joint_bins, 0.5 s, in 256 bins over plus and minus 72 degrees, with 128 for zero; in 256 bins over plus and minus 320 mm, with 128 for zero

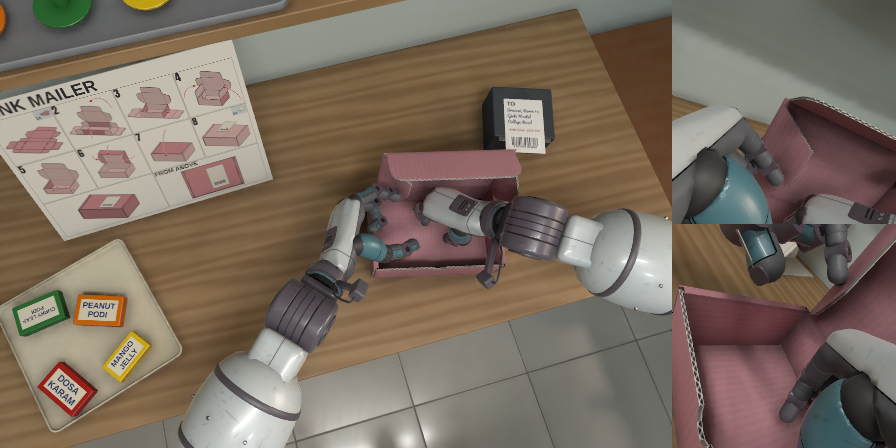R joints 103 38 -78 96 59 -60 29, 827 -59 23, 1 -1 -100, 85 52 0, 19, tips 20 29 152, 23 84 153, 9 55 91. L joints 91 46 -62 101 73 -33 69, 831 32 151, 1 -86 -50, -100 0 0, 45, tips 22 -12 153, 21 -101 155, 8 -54 93. Torso joints 384. Camera 619 225 1007, 26 -10 -96, -29 -96 2

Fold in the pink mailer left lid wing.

128 128 128 128 128 128 128 47 128 128 128 128 128 128 128 128 128 130 123 127 124 127 127 128 97 128 128 128 128 127 128 128 128 128 128
